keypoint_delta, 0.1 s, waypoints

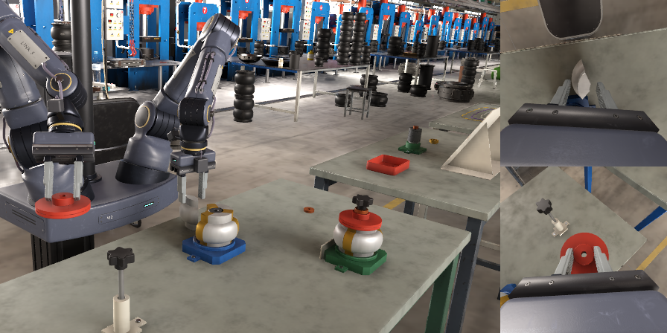R -337 348 908, 14 78 -61, -97 0 -22, 39. L -125 464 1247, 0 100 0, 77 0 64, 50. Base. Camera 554, 2 29 96, 100 -6 0

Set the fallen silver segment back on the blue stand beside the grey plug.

R499499501491499497514499501 L499500501473499474530499522 B500500500
